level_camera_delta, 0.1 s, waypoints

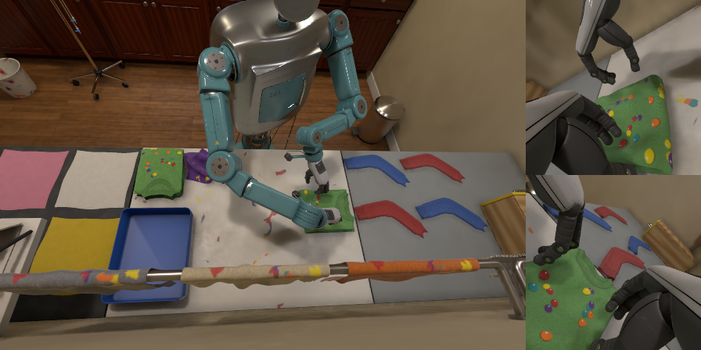R 292 820 233, 7 100 1, 98 -7 19, 39, tips 15 20 125, 21 73 125, 4 73 125. L 270 824 375, 2 100 -2, -63 3 78, 38, tips 15 -20 124, 21 -73 126, 4 -73 125. Base. Camera 905, 8 89 45, 100 -9 0

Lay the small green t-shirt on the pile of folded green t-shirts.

R486511497500502498499t500500499i500500500m500500500 L485512493499481499500t500500500i500500500m500500500 B500500500
